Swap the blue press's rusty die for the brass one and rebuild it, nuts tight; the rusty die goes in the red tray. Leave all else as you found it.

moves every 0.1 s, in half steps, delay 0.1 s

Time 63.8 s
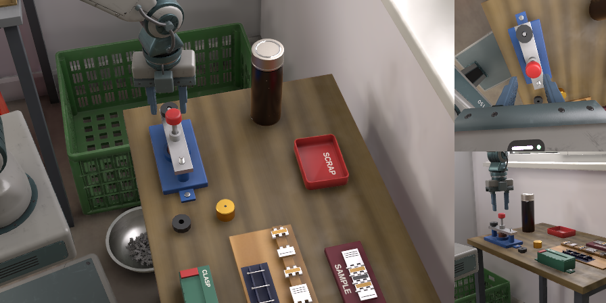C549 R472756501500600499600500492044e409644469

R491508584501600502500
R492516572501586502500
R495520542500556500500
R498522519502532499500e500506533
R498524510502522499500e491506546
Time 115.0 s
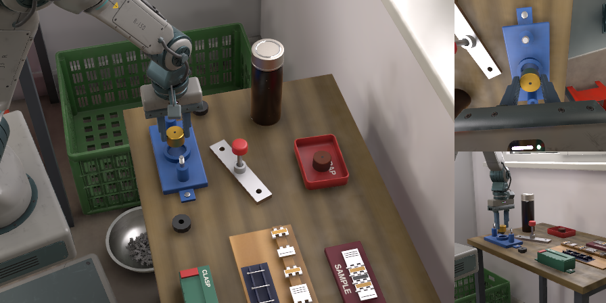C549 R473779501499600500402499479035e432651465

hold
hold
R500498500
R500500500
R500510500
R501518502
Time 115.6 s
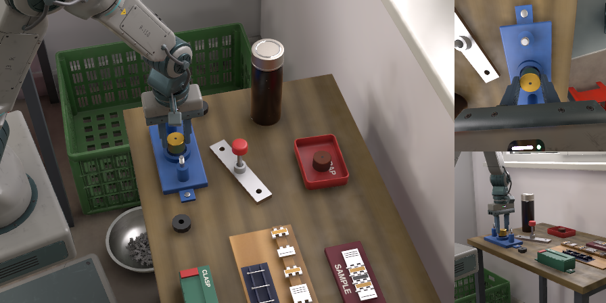C549 R473782501500600500402499479035e434653465

R501524502
R500522500
R500512500
R500506500
hold
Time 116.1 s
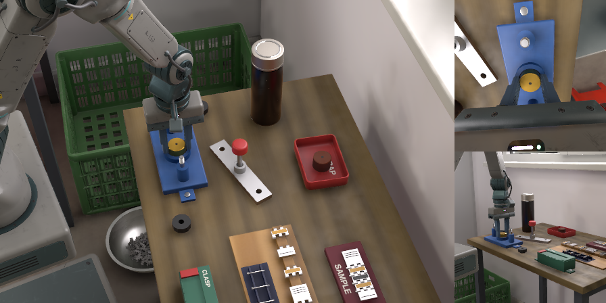C549 R473786501499600500402499479035e438655466

hold
R500500500
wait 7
R500500500500500500510
hold
hold
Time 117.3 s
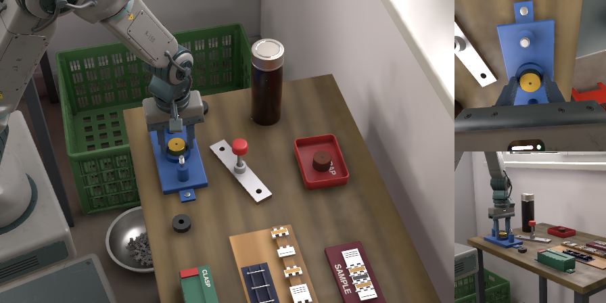C549 R473786501499600500402499479045e438655466

hold
R500496500500500500509
R500482500
R504462498497498499500
R518434491487492495500
R535416486476482491500
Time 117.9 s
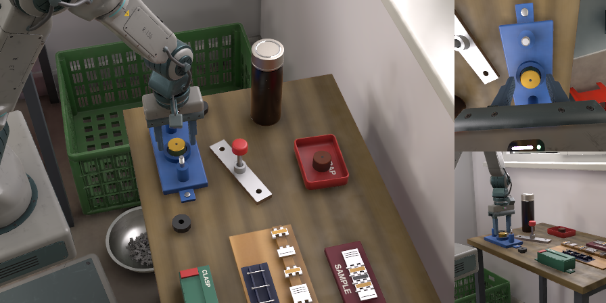C549 R474782501500600499402499479054e435653465

R560422478464474488500
R586444471456470486500
R603470469454468482500
R601488470458470480500
R580504478470478483500
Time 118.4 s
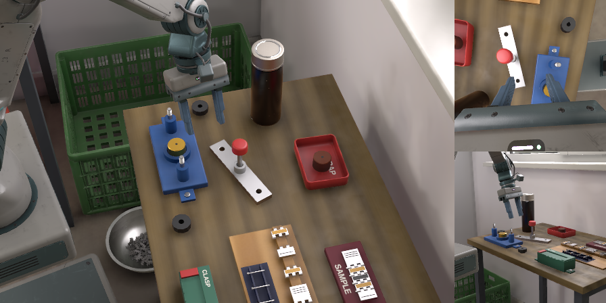C549 R492765494515594469410500457054e432652471

R555514485484488490500
R527512492493494494500
hold
hold
hold
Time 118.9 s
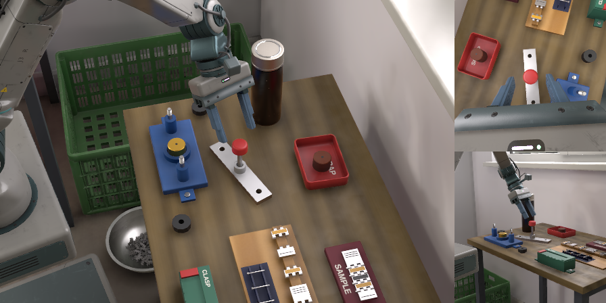C549 R504767491527587458415500447054e439656475

R502516499
R500534500
R500560500
R500576500
R500582500
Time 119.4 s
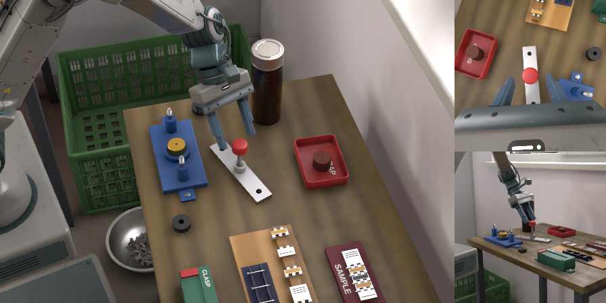C549 R504774491527586458415500447054e443659477

R500576500e547540515
R500558500e536534510
R500540500
R498518501
hold
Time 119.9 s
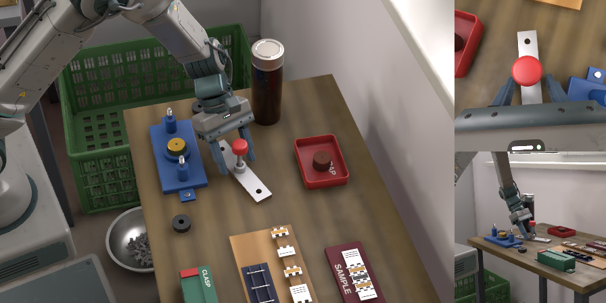C549 R504791491527586457415500447054e453668481

R500500500
R500500500500500500460
R500500500500500500460
R500500500500500500464
hold
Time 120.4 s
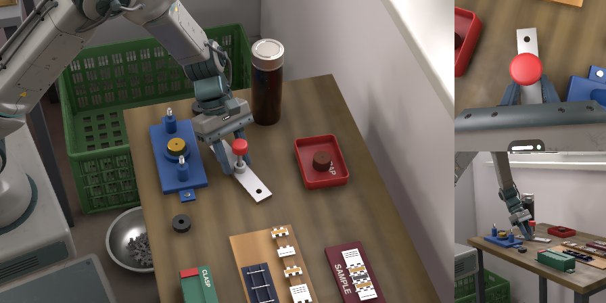C549 R504792491527586457415500447036e453668481

hold
hold
R500482500
R500462500
R501444497
R500434500500502500500
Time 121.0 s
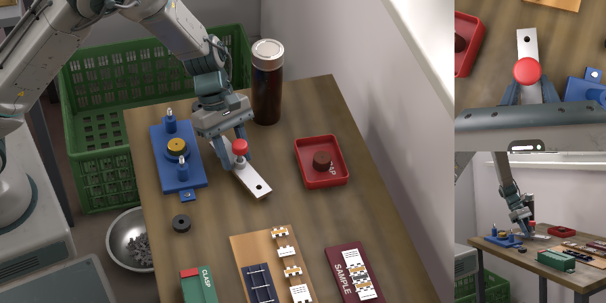C549 R504787491527587458415500447036e451666480

R496424502500506500500
R486418504500512500500
R462420513499518498500
R436430524497524499500
R408450535497530499500
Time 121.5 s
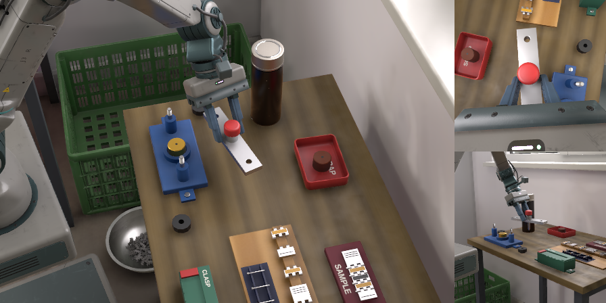C549 R499768493522587456410500456036e440657476

R391474540500530500500
R396500538500526500500
R416520528498522501500
R450534517
R479536508500504500500
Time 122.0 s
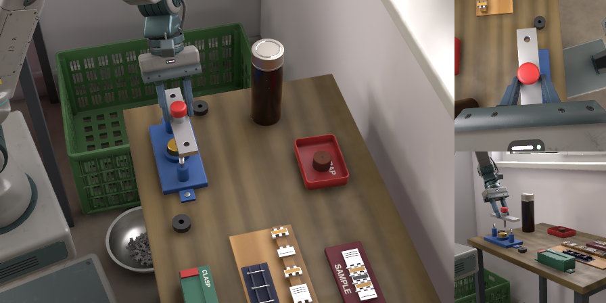C549 R475766502511587451402500478036e430652480

R493524503
hold
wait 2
R499498498
R501500497
R501504497
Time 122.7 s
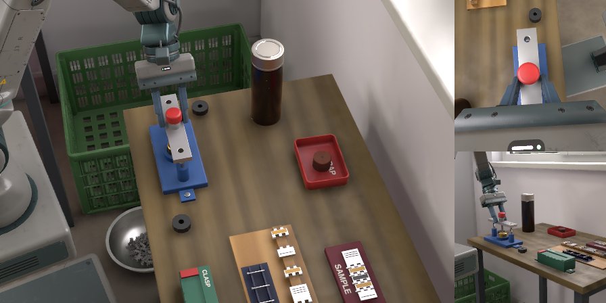C549 R473771502511587452402500479036e432654482

R500506500
R498508501497498499500
R498508501
R500510500
R500510500
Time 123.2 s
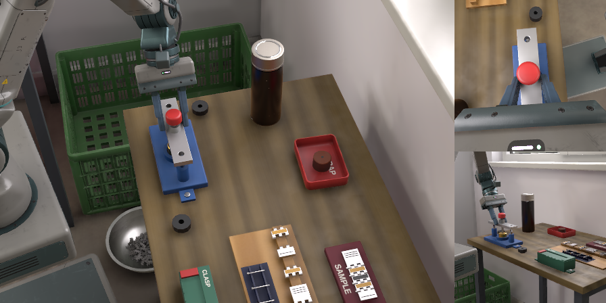C549 R473773502511586451402500478036e434655484

R500508500
R498508501
R499508498
R500508500
R500508500
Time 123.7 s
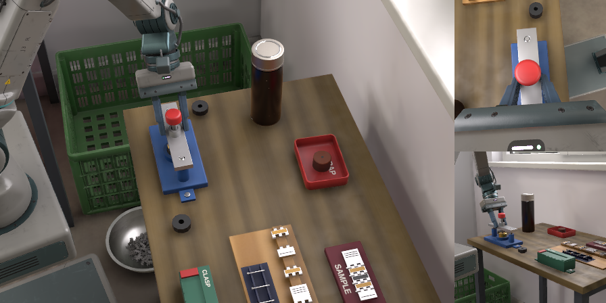C549 R473776502511586451402500478036e436657485

R500512500
R500498500
hold
hold
hold
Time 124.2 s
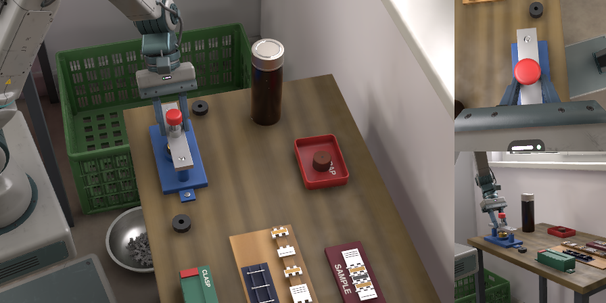C549 R473776502511586451402500478036e436657485

hold
hold
hold
R500500500
hold
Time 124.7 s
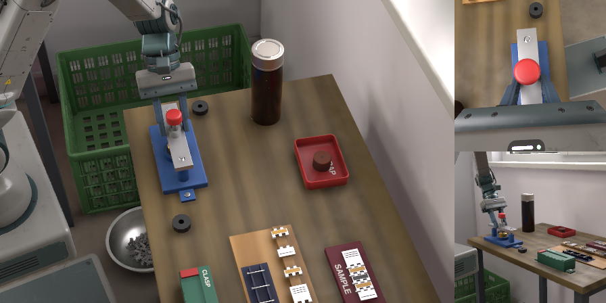C549 R473776502511586451402500478036e436657485

R500502500
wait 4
R502502499
R499502498
R497502499
hold
R499502503
hold
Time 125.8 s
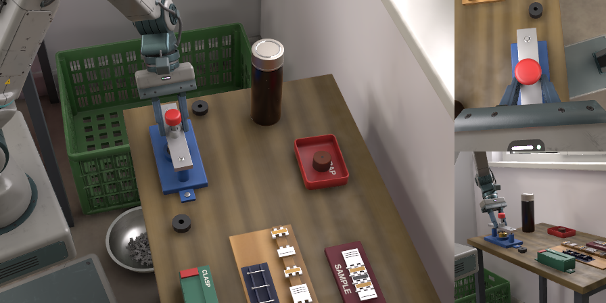C549 R473776502512586451402501478036e436657485

R501502502
R502500499
R500498500500502500500
R500500500
R500504500501500502500
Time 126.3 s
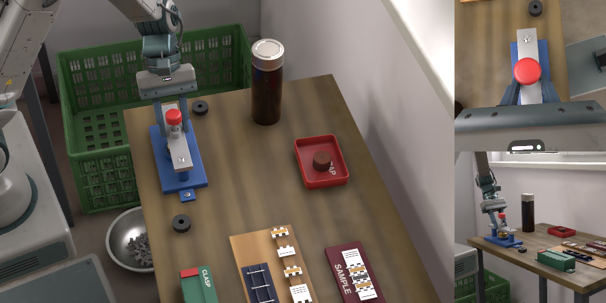C549 R473777502511587451402500479036e436657485

R500506500
R500504500502500499500
R500504500
R498506501
R499508503
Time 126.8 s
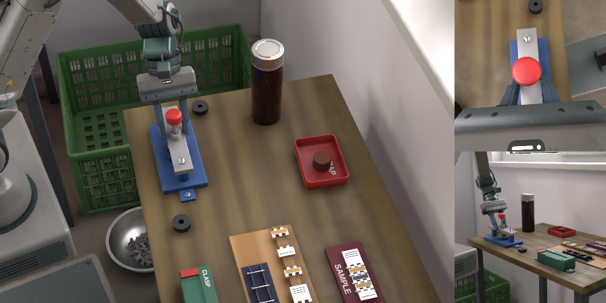C549 R473779502511587451402500479036e437658486

hold
R500506500501500502500
hold
R500506500498500501500
hold
R499504498
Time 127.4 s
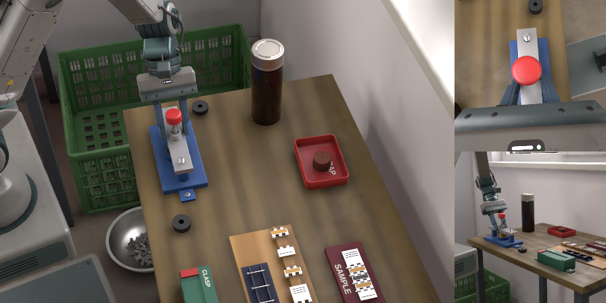C549 R473779502511586451402500479036e438658486

R501498502
hold
R500498500
R500498500499500498500
hold
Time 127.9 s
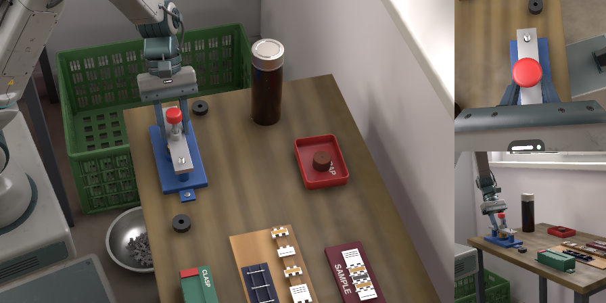C549 R473779503510586451402500479036e438658486

hold
hold
R500500500500500500514
hold
hold
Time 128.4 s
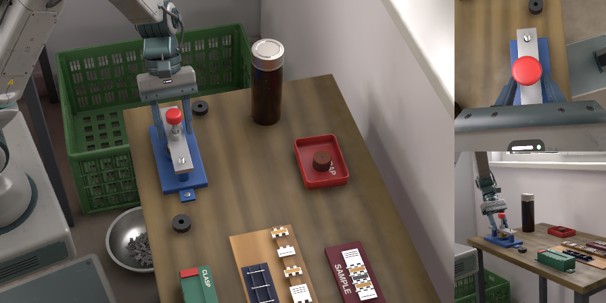C549 R473779503511586451402500479050e438658486

hold
R500494500
R499476498
R499452498
R500426500
R500412500502500499500
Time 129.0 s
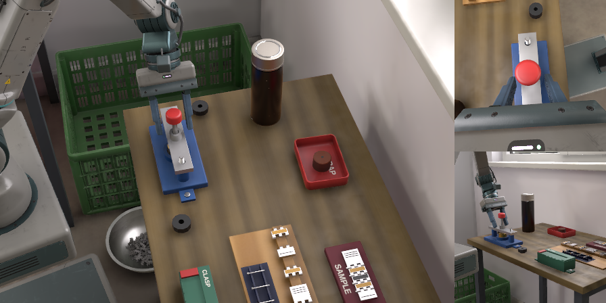C549 R473774502511586451402500479050e434656484

R498416501504500500500
R502436510510498502500
R513462532515496504500
R524490555520494506500
R533520579526494508500
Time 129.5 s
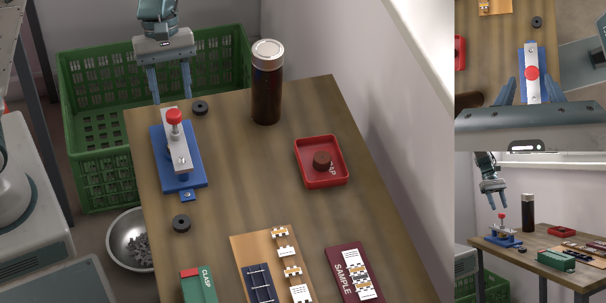C549 R474755506511590458403501477050e422649478

R536548591533492509500
R535574588538492511500
R529588575538492511500
R521596559534492511500
R513590542528494507500
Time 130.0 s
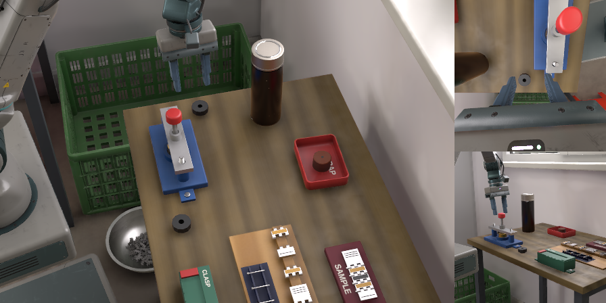C549 R483769527504599486404500471050e438657480

R507570523518496505500
R503544512
hold
R500506500502500499500
R499500498
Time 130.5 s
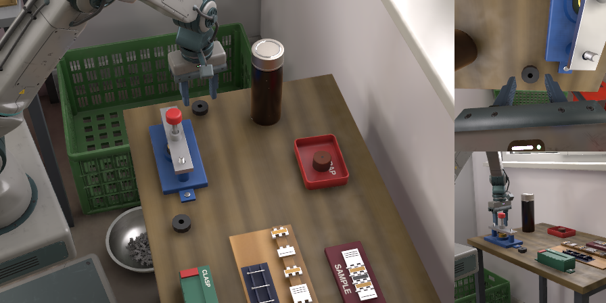C549 R485785534500600499405500467050e449665482

hold
R500506500
R500520500
R500532500
R500536500
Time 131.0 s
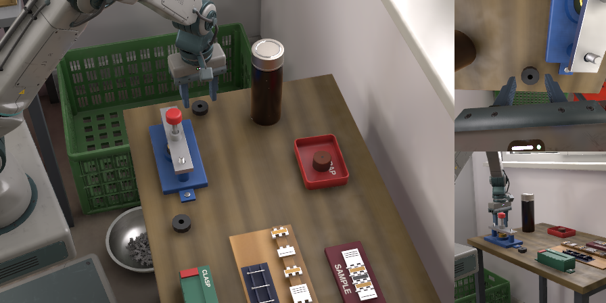C549 R485787533500600500405500467050e449665482

R500530500
hold
hold
R500500500500500500460
R500500500500500500460
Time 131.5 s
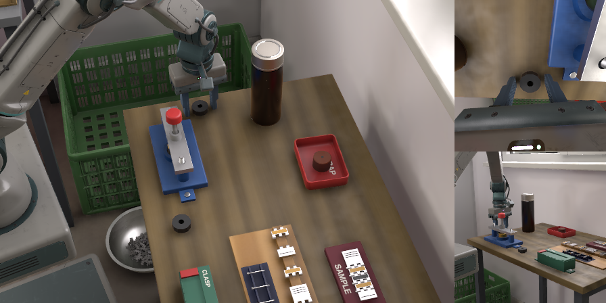C549 R485793533500600500405500467050e452668484

R500500500500500500460
R500500500500500500490
R500500500500500500490
R500500500500500500490
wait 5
R500480500500496500500
R499460498500486500500
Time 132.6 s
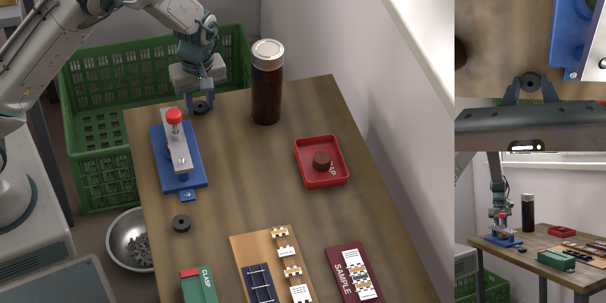C549 R485792533500600500406500467034e452668484

R497444495500456500500
R494438492500424500500e490480447
R489436485500406500500
R483440479500400500500
R475448474500398500500
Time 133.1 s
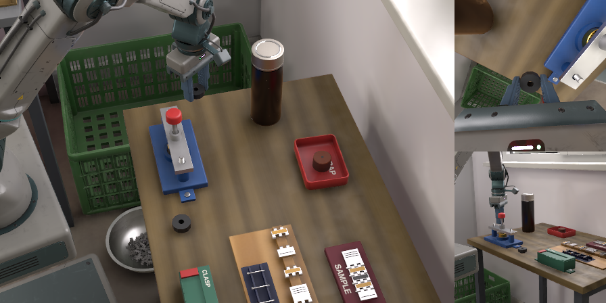C549 R483777531501600500440501420034e448663474

R469456468500398500500
R465466459498398501500
R462476456498400501500
R462492456500408500500
R463504460500420500500
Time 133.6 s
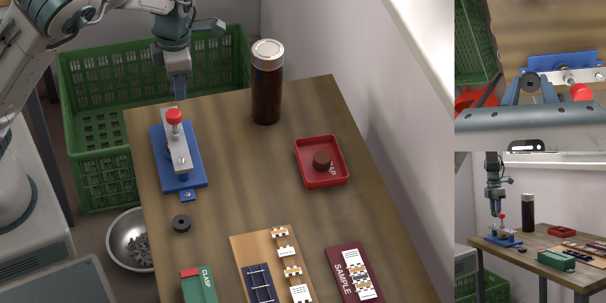C549 R474767521501600500529500404034e442657459

R477518475500448500500
R491528491498476501500
R499522498498492501500
hold
hold
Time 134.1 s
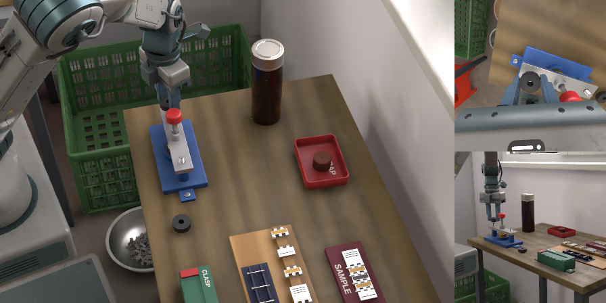C549 R470772517500600500559500419034e443658453

hold
R501502502
R501506502
R501512502
R500516500
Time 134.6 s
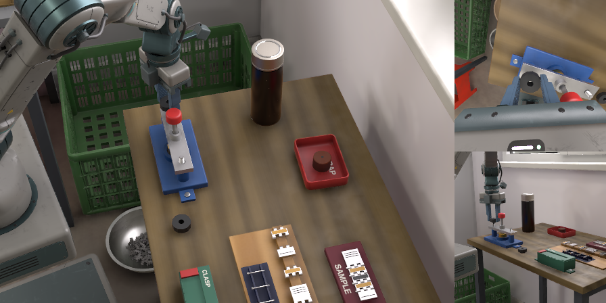C549 R470773517500600500559500419034e443659454

R499516498
R500514500500508500500
R500508500502546499500
R500504500502588499500
R500504500500608500500
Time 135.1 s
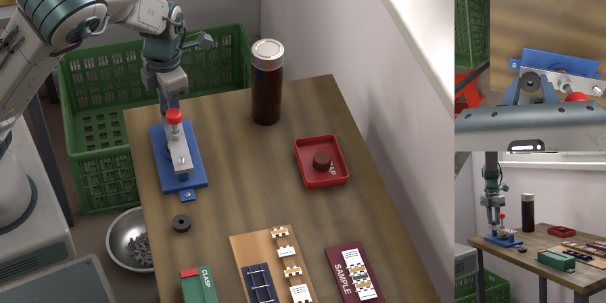C549 R470776517500600500539500408034e444659456

R500504500500614500500
R500504500502614499500
R501504502502614499500
R499504503502614499500
R499504503502614499500
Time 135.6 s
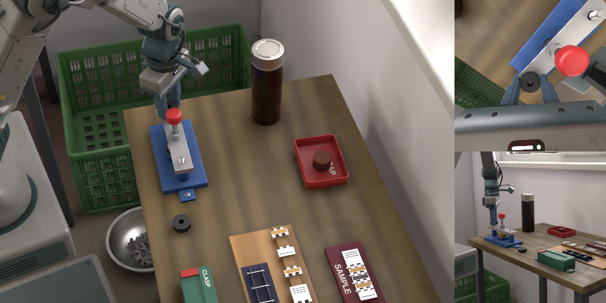C549 R470776517500600500440500420034e436654465

R499504503502612499500
R501504502502612499500
R501504502502614499500
R501504502502614499500
R501504502502614499500
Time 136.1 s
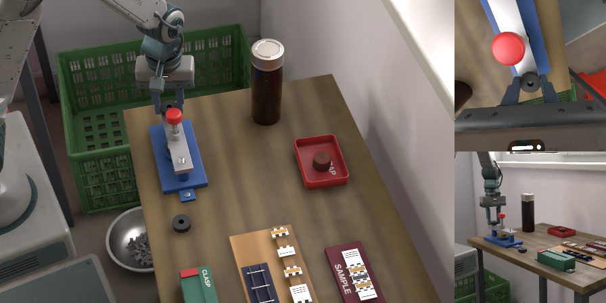C549 R470776517500600500401500512034e431652473

R501504502502614499500
R501504502500614500500
R501504502500614500500
R501504502502614499500
R501504502500612500500
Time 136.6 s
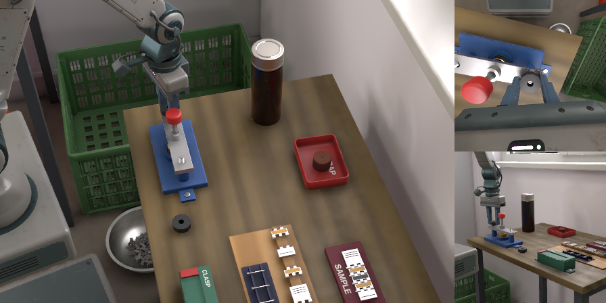C549 R470776517500600500461500592034e426651479

R501504502500612500500
R501504502500614500500e492500515
R501504502500614500500
R501504502500614500500
R501504502500614500500
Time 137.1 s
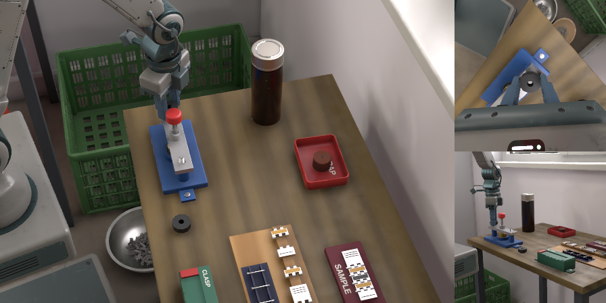C549 R470776517500600500559500581034e423650483

R501504502500614500500
R499504503500614500500
R499504503500614500500
R499506503500612500500
R499506503500612500500
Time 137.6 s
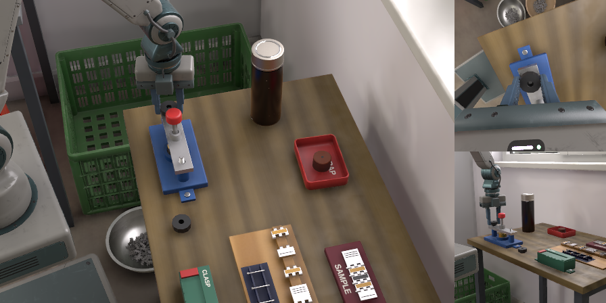C549 R470776517500600500599500489034e419650489

R499506503500614500500
R498506501500606500500
R499506503500568500500
hold
hold
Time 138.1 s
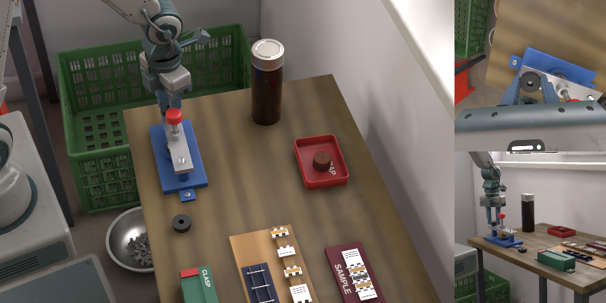C549 R470776517501600500560499420034e416651494

hold
R500500500
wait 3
R501500502500500500510
hold
hold
